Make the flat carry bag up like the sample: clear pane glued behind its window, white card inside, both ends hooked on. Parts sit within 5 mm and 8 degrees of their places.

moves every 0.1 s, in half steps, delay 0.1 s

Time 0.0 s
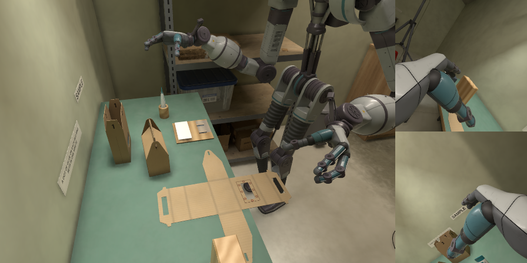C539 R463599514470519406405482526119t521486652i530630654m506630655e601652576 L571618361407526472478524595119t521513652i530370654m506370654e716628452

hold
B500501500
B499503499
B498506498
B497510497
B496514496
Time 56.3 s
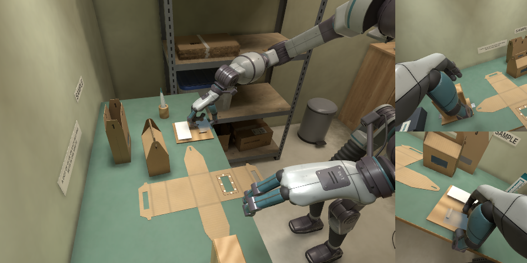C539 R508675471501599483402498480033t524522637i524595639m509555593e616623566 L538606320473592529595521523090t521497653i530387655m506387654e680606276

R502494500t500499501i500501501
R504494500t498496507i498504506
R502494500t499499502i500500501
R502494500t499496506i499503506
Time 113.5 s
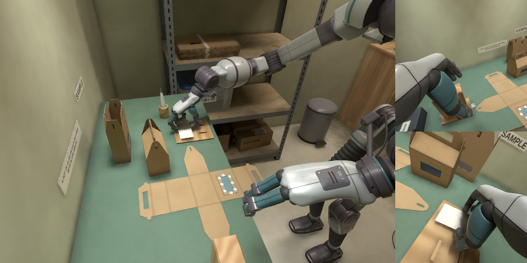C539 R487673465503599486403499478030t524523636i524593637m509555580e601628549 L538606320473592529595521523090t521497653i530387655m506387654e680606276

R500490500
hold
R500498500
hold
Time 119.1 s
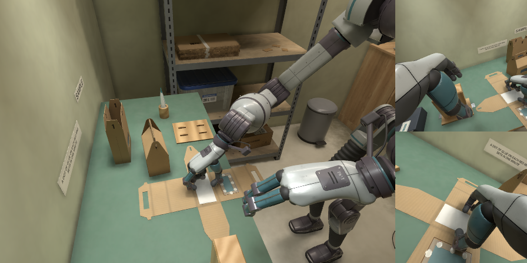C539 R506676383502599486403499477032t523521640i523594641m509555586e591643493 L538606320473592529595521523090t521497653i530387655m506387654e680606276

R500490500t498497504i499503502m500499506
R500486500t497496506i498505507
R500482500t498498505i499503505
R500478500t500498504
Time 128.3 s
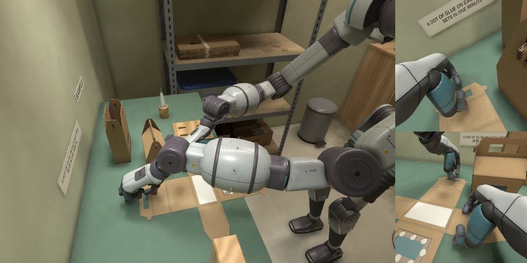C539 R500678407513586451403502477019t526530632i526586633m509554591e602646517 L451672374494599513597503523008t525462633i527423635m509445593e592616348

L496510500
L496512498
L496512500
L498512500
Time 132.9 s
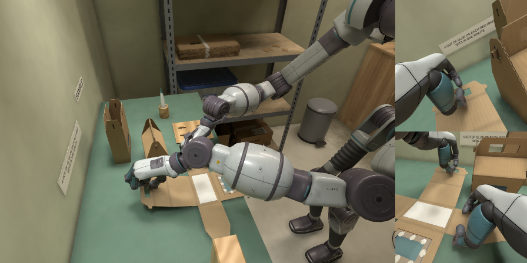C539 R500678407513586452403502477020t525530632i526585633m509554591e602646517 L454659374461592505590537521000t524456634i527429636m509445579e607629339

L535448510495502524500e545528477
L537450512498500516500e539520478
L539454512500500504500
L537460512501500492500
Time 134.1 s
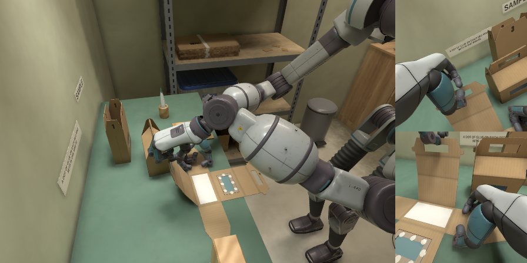C539 R500678407513586451403502477020t525530632i526585633m509554591e602646517 L477636379484598511597513523000t524456636i530438628m509444579e609625329

L525496507504500484500t502482489i501509498
L528500505501500494500t502487493i502512494
L537500508497500512500
L549500511493500525500t502486493i501513494
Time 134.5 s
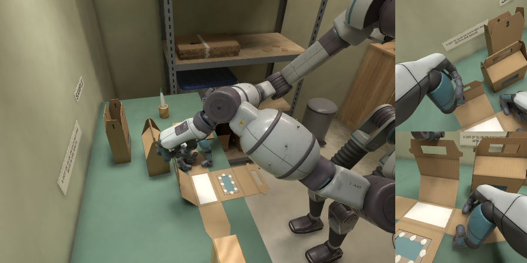C539 R500678407513586451403502477020t525530632i526585633m509554591e602646517 L484635380492599513597505523000t524450631i529437632m509444579e608624329

R502518498 L537502508494500521500
L514500503i502513493
Lt503484492i502514492
R500520500 Lt503484491i502513492
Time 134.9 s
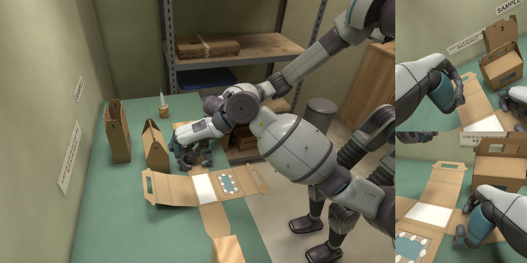C539 R500678407513586452403502477020t525530632i526585633m509554591e602646517 L490634382480597509596518522000t523450632i529437633m509444579e617630325

Lt503488494i502509495m500499497
Lt502494496i501504497
Lt502498498i501500499m500499497
Lt501502500i501497501
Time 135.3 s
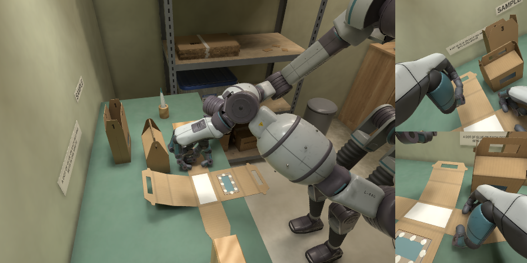C539 R500678407513586452403502477020t525529632i526585633m509554591e602646517 L490634382480598510596518522000t523451632i528437634m509443576e617630325

L490506499500500498500i500497502m500501500
L477514493500500496500t500504500i499495501m500502506
L459522490503500492500t500505500i499492501m500503513
L443528486503500490500t500508501i499489501m500501515
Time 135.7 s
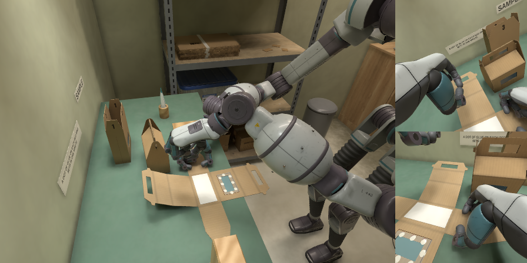C539 R500678407513586452403502477020t525529632i526585633m509554591e602646517 L487636381482598510596516522000t524454632i528432635m509445579e616629326

L437532485503500488500t500503501i499495501m500500511
L435534485503498488500t500504500i499496500m500500506
L435534485503498488500t500503500i499498500
L433534485503500490500t500506500i499495500
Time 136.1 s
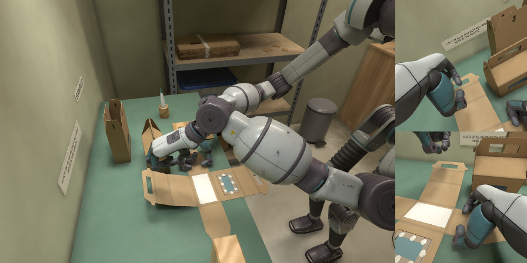C539 R500678407513586452403502477020t525529632i526585633m509554591e602646517 L474642378491599512597506523004t524459633i527424636m509446593e607625332

L435534485503500490500t500502501i499498500
L439534484501498490500t500504500i499496499
L449534487501498490500t501502500
L465538492501500492500t501505500i500495500
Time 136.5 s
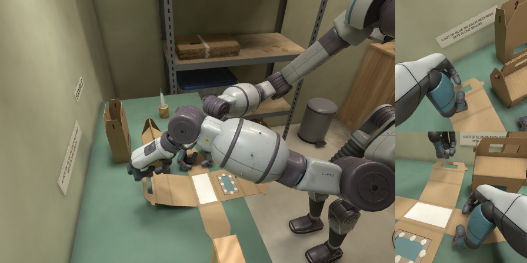C539 R500678407513587452403502477020t525529632i526585633m509554591e602646517 L461649375499599514597497523010t523464633i526420635m509446593e597618339

L480536496500500496500t500507500i499493500e487488513
L490530497500500498500t500507500i499493500e496496504
L496522498
L506526501
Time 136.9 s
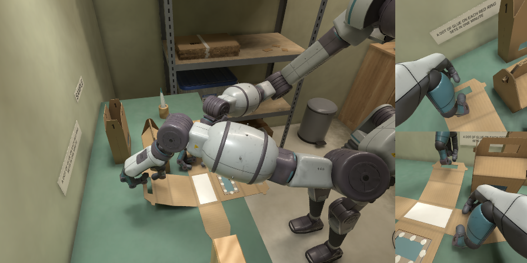C539 R500678407513586452403502477020t525529632i526585633m509554591e602646517 L458655374503599515597493523022t524471633i525412635m509446593e593614343

L510522503t501500500i500501500
L512512503t500499500
L512498503t500497500i500503500
L514482503t500498500i500501500
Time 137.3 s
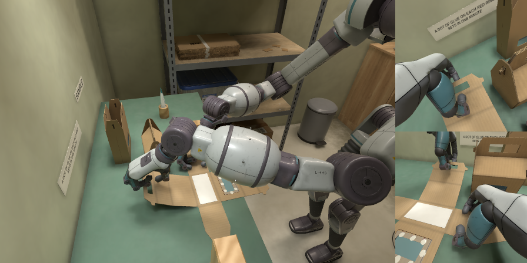C539 R500678407513586452403502477020t525529632i526585633m509554591e602646517 L461658375503599515597494523022t524471633i525412635m509446593e595617342

L515470506500500502500t500494498i501505498m500500497
L521462506500500504500t500499500i500502500m500499500
L529462507500500504500t500497500i501504500
L535460508499500506500i500504501m500500502
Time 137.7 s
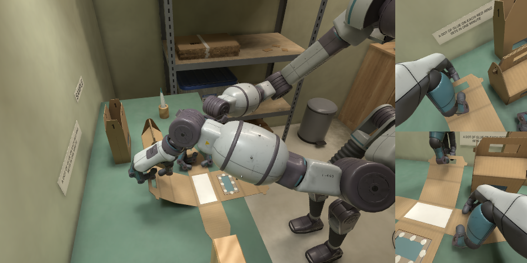C539 R500678407513586451403502477020t525529632i526585633m509554591e602646517 L465651376500599514597497523016t524467632i526416634m509446592e598618339

L539462510497500506500t500498501
L543466511497500506500t500497500i501505500
L543472513500500504500i500502500
L539478510500500502500t500497500i500499500e523510476
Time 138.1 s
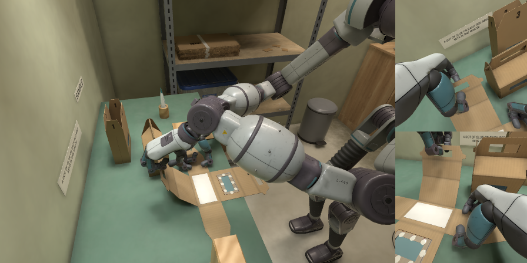C539 R500678407513586451403502477020t525529632i526585633m509554591e602646517 L474642378494599513597503524012t524465633i526420635m509446593e604622334

L531486509t500497500
L519492506500500500500t500497500i500499500
L512496503
Lt500497500
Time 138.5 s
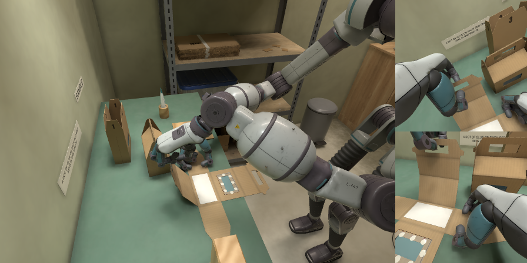C539 R500678407513586451403502477020t525529632i526585633m509554591e602646517 L481638380493599513597504524009t525462633i526419635m509446593e608624330

hold
Lt499501499i500502499m500500499
Lt500496497i501507497m500500497
Lt501490495i502513495m500501496
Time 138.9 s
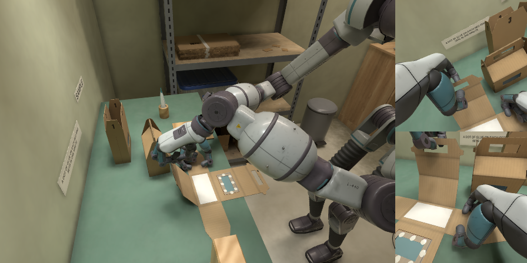C539 R500678407513586452403502477020t525529632i526585633m509554591e602646517 L481638380493599513597504524007t524460633i526419635m509446593e608625330

Lt502485493i503516493m500501496
L496504500i502511495m500500496
Lt501492498i501508498m500500496
Lt498510506i498492506m500500503
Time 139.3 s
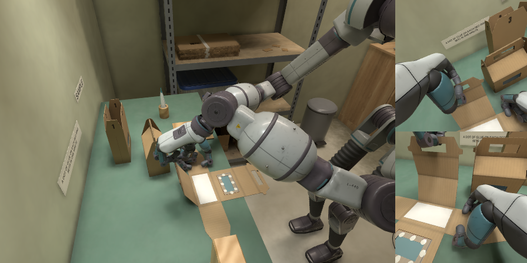C539 R500678407513586452403502477020t525529632i526585633m509554591e602646517 L481638380493599513597504524000t526449628i528432630m509446587e608625330

Lt498513507i498491506m500499506
Lt498514506i498490505
Lt500505502i499494503m500499503
Lt500499499
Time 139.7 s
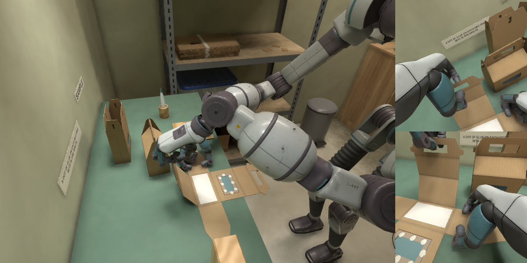C539 R500678407513586452403502477020t525529632i526585633m509554591e602646517 L481638380493599513597504524007t524461635i526422637m509445592e608625330

Li500500501
Lt500497499i500502499
Li500503498
Li500503498
Li500503498
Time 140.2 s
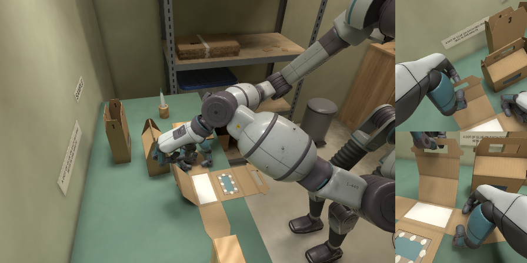C539 R500678407513586452403502477020t525529632i526585633m509554591e602646517 L481638380493599513597504524005t524458633i526422637m509446593e608625330

Li500503498
Lt500501500
L494500499t500498500
L492496497500502500500t500496500i500501499
L494496497
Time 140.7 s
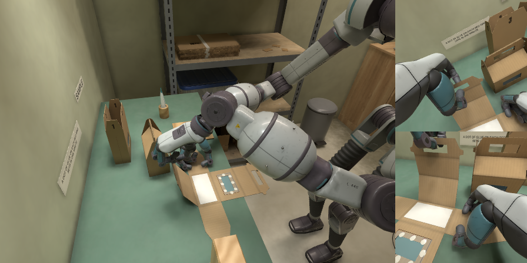C539 R500678407513586452403502477020t525529632i526585633m509554591e602646517 L481638380493599513597504524002t524458633i526424635m509446593e608624330

L502498498500500502500t500496500
L506498503500500504500t500497500
L508500503500500504500t500497500
L522500504497500512500t500497500
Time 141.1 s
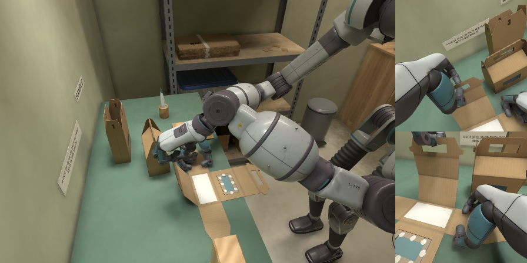C539 R500678407513586452403502477020t525529632i526585633m509554591e602646517 L482637380491599512597506523000t524453633i526424635m509446593e608625329

L541498510493500523500t500497500
L557502514493500529500t500497500
L563506515493500531500t501498498i501504499m500500499
L567514515495502526500t502493495i502510496m500500496e579540474
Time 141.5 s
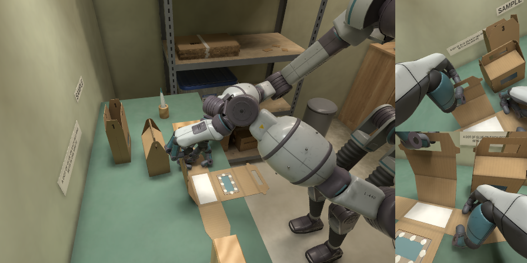C539 R500678407513586451403502477020t526529632i526585633m509554591e602646517 L491636382474596508595523523000t524450633i526424635m509446593e618631326

L569520517496502516500t502487491i503515492e571532479
L551520513497500508500i503513493m500500496e547522489
L521514508500500502500t501487494i502513494m500500496
L502510502t502488494m500500496
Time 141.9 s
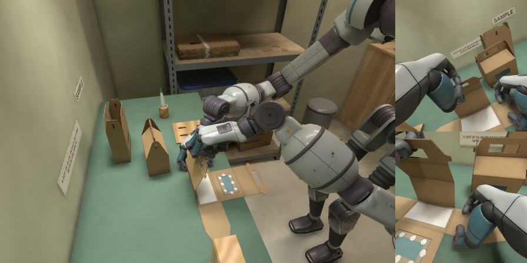C539 R500678407513586451403502477020t525530632i526585633m509554591e602646517 L503638384463593506591535522000t525446630i529429633m509445588e633638322

Lm500500496
Lt502487493m500500496
Lm500500496
L502512502500500496500
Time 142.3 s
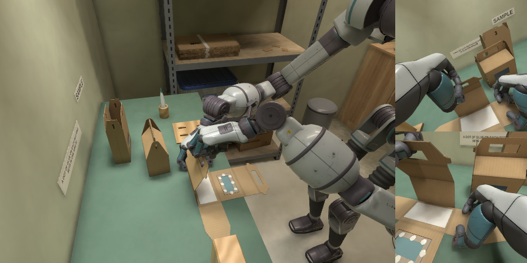C539 R500678407513586452403502477020t525529632i526585633m509554591e602646517 L503638385463593506591535522000t525446631i527429633m509445582e634639321

L519524506501500490500m500499497
L535536510502500480500
L539542510505500470500
L533540508508500465500
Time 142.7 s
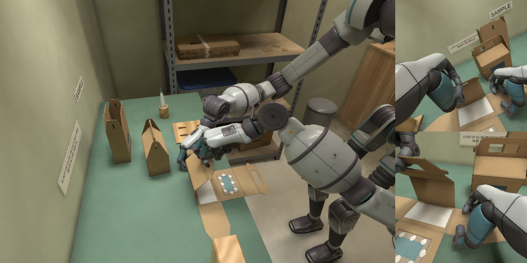C539 R500678407513586452403502477020t525530632i526585633m509554591e602646517 L509642386471596507594526522000t524447632i527429633m509444579e635640321

L523536507508500463500
L514528503508500465500
L506518501508500467500t503485490
L500510500505500474500
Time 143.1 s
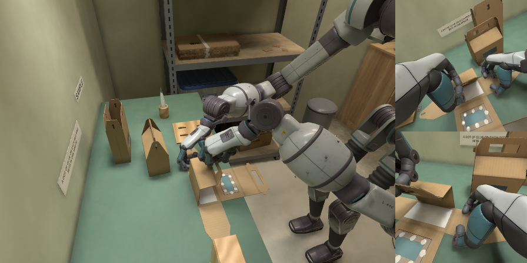C539 R500678407513586452403502477020t526530632i526585633m509554591e602646517 L515649387495599513597502523000t524447632i527430633m509444579e632639323

L498506500502500484500
L498506500501500494500
L496504500
hold
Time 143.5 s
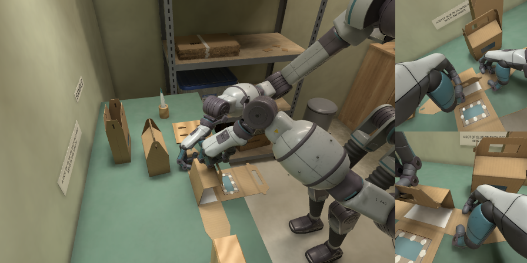C539 R500678407513586452403502477020t526529632i526585633m509554591e602646517 L516649388504599515597492524000t525446631i527430633m509444579e628638325

hold
hold
hold
L490498499t502489494i502509496e492492495
L482492496t501496498i501503499
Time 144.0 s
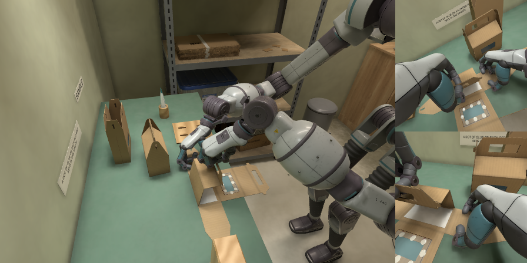C539 R500678407513586452403502477020t526529632i526585633m509554591e602646517 L516649388504599515597492524000t525446631i527430633m509444579e628638325

L475486493t500501500i500501500
L471482493i499500500
L467474492
L467468492
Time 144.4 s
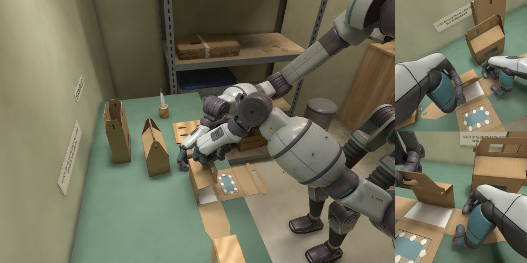C539 R500678407513586452403502477020t526529632i526585633m509554591e602646517 L510644386504599515597492524000t524449632i527429633m509444579e622634325

L467456492t500500499i500498499
L472444495500500502500i500499499
L494432501499500510500t500505500i499495500m500500501
L521426508496500520500i500497500m500501504
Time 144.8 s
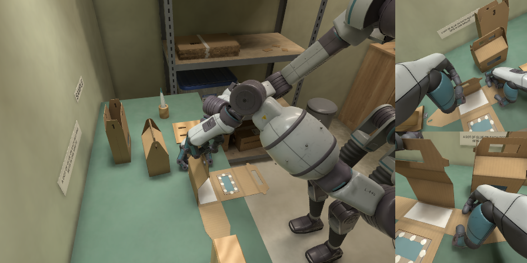C539 R500678407513586452403502477020t526529632i526585633m509554591e602646517 L505634385503599515597493523000t524449631i527426634m509444579e617630326

L553432514493500529500t500509501i500497498m500501506e533506469
R504518500 L578458518492502533500t500506501i500499500m500500507
L590514524493502531500t500508501i499495501m500500507
L588554523493500527500i500498501m500500507
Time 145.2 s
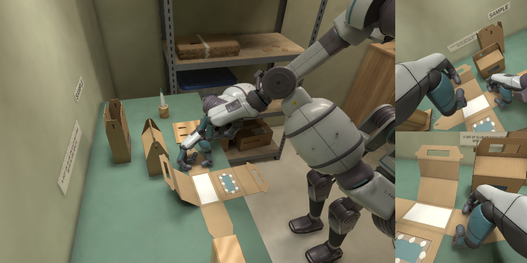C539 R500678407513586451403502477020t526530632i526586634m509554591e602646517 L517623388482598510596516523004t524458632i526421634m509445586e623631321

L588574523493500523500t500506501i500497501
L586578523493500523500i500499501m500500503e619544478
L586580521495500524500t499504500i499498500m500500502e621538481
L586580521496502522500t500502500e626534487
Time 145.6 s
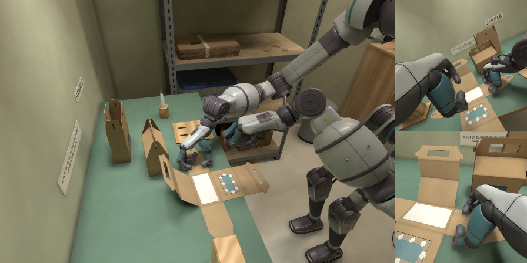C539 R500678407513586451403502477020t526530632i526586634m509554591e602646517 L535636393463593505591535522012t524464633i526418635m509445592e646642317

L586580521494502521500t500503500i500498500e627530493
L582578521494500521500i500499500e623522497
R502520500 L573582518496500518500t500503500i500499500e610516502
L555580514497500514500e590510506
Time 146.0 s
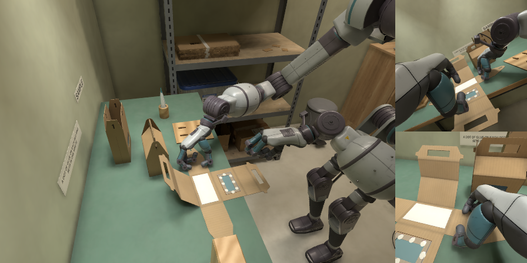C539 R500678407513586451403502477020t526530632i526586633m509554591e602646517 L552652397449586502584550520016t524467633i526416635m509445593e672648315

L533578510e564508507
L517572506500502502500e542506506
L510560503e526504505
L506542501e516502504
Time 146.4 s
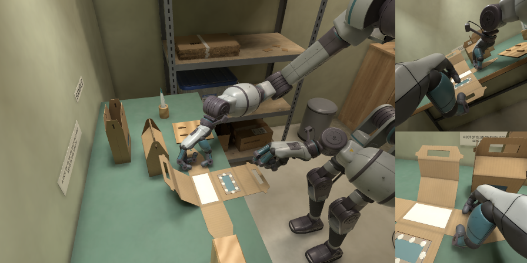C539 R500678407513586451403502477020t526530632i526586633m509554591e602646517 L559667399444583501582554519017t524468633i526416635m509445593e687650316

L500520500e508500503
Le502500500
hold
hold
L492524501500496500500
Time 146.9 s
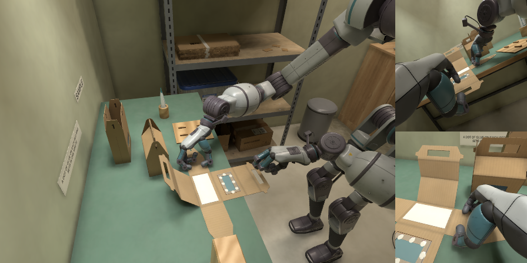C539 R500678407513586451403502477020t526530632i526586633m509554591e602646517 L559671399444583501582554519017t524468633i526416635m509445593e689650317

L484544500500492500500
L478540498
L474520495500498500500t500499500i500501500e485504506
L481506494e484498498
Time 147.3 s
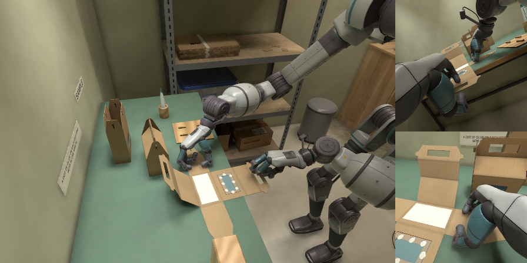C539 R500678407513586451403502477020t526530632i526586633m509554591e602646517 L556678398444583499581555522017t524468633i526416635m509445593e688653321

L488494497t500496499i500504499m500500498e488498497
L496482500t500498500i500502500m499500500
L500468500t500496500i500504500
L496454500500500498500i500504501m500500501
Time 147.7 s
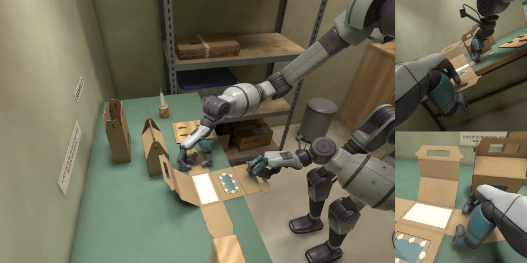C539 R500678407513586451403502477020t526530632i526586633m509554591e602646517 L554676398444583499581554522013t524466633i526419634m509445592e687652320

L490444497500500496500t500495500e473494491
L480432496501500492500t500497500i501505500e457492489
L473426493503500490500t500501500i500502499e445492492
L461424490503500488500t500496498i501506497m500500498e432490495
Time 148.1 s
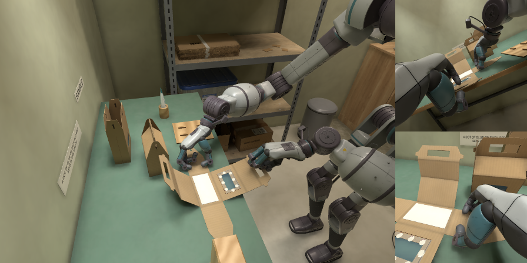C539 R500678407513586451403502477020t526530632i526586633m509554591e602646517 L553664397447585500582552522008t524462633i526423635m509446592e682651319

L453430487503500486500t501493496i501507496m500501496e420488498
L447436486506500479500t501488494i502511494e407484500
L445446486507498473500t502488495i502510495m500500496e401482506
L445450484507500475500t501487496i502511496m500500496
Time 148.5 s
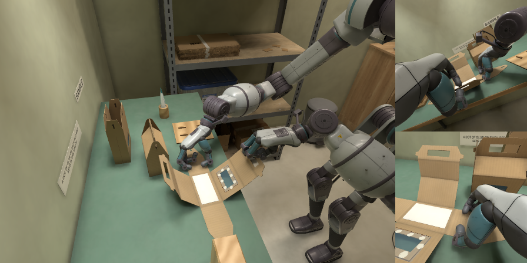C539 R500678407513586451403502477020t526530632i526586633m509554591e602646517 L545649395456590503588542524000t525457630i528431631m509446589e665649318

L448458482506500481500t501488496m500500496
L446466482507500475500t501488496i501509498m500500496
L440476482507500469500t502488494i502510496m500500496
L434484481507500473500t501487494i502511495m500500496
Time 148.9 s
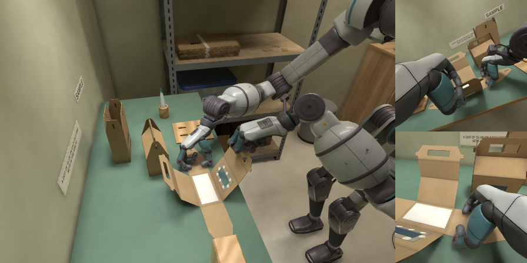C539 R500678407513586452403502477020t526530632i526586633m509554591e602646517 L534640392473596507594524526000t525452630i528435631m509446584e647644320

L432496481506500481500t501486494i502512495m500500496e434474511
L428504478503500488500m500499497e449478507
L428510478t502487494i502512494e463482508
L451510485e481492504
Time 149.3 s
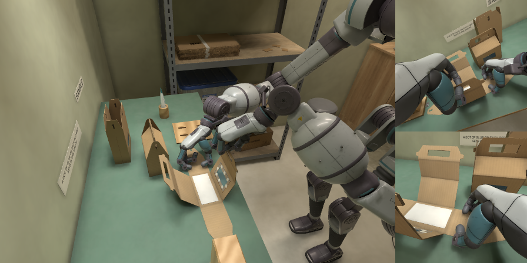C539 R500678407513586451403502477020t526530632i526586633m509554591e602646517 L521637389489599511596508526000t525452631i529436633m509445580e632639323

Li502513491m500499499e498498500
hold
hold
hold
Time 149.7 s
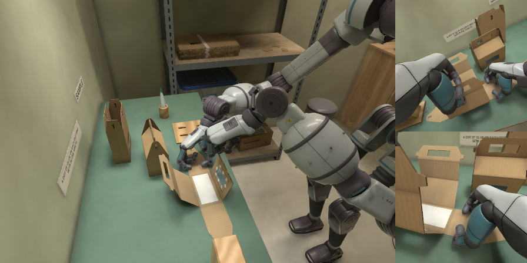C539 R500678407513586451403502477020t526530632i526586633m509554591e602646517 L515638387489599511596508526000t525452631i528435633m509444578e629637324

L471512489497498514500
L444518482493498527500
L438526479490500535500
L444532480490500537500
